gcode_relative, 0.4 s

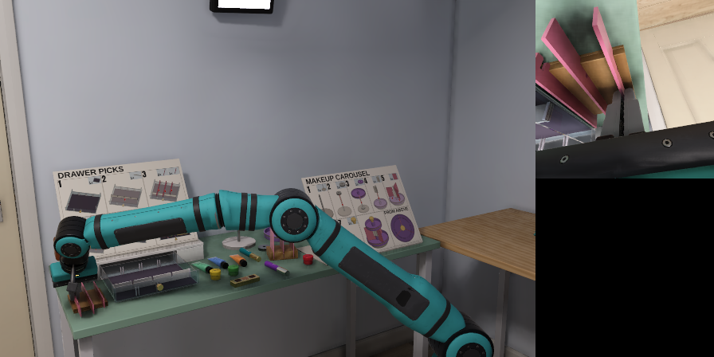R 872 680 31, 46 -16 -88, 33 95 0, 2. Base. Camera -419 1305 618, 66 -73 -20, -75 -67 -2

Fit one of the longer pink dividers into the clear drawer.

G91 G1 X-1.5 Y-13.9 Z47.6 A0.0 B0.0 C0.0 S0.0
